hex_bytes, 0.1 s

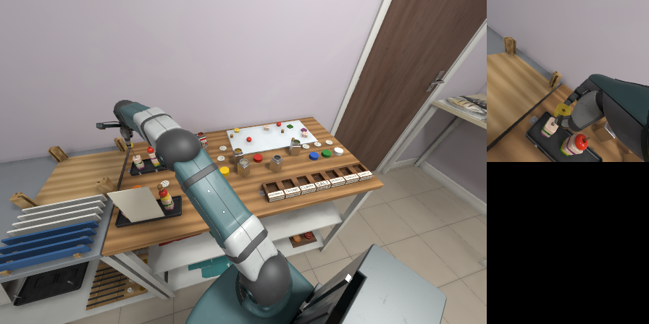R -508 501 641, -25 96 -11, -42 -1 91, 14, tips 15 25 124, 15 65 126, 6 45 63. Base. Head -42 44. Camera 1521, 0 69 72, 100 0 0

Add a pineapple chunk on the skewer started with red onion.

7E47FC8537FE8127FAFEE800800800800800800800800800800800800800800
